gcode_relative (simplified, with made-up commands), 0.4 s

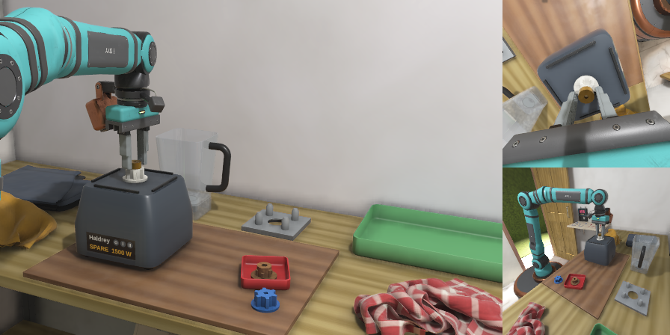R 712 -108 211, 1 0 -100, -83 56 -1, 35. Camera -452 -322 539, 96 -3 -28, -2 -100 3

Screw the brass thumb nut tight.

G91 G1 X0.3 Y0.2 Z0.7 A0.1 B0.5 C46.9 S35.1
